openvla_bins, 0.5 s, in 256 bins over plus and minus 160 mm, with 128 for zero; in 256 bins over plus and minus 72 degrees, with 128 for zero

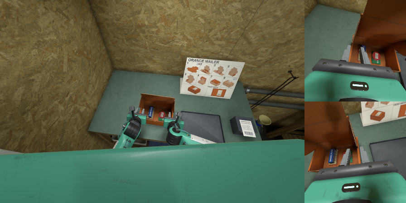R 133 85 773, 12 -42 90, 99 12 -8, 30. L -79 59 788, 12 -43 90, 99 11 -8, 30. Base. Head -3 58. Camera 851, 0 -53 -85

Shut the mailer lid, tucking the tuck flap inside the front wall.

141 155 109 85 111 138 44 182 132 61 120 130 128 35 128 128 128 128 128
